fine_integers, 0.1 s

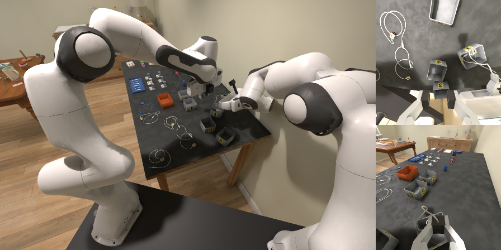R 714 -6 143, 50 81 -31, 85 -53 0, 0. L 612 102 208, 1 0 -100, 75 -66 1, 26. Camera -87 19 714, 66 16 -73, 24 -97 0
71391,-623,14344,-18916,-10536,-13735,0,61178,10239,20753,28576,12928,171,2600

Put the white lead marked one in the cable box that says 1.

71396,-672,14356,-18921,-10535,-13743,0,56559,13338,18455,29015,11926,43,2600
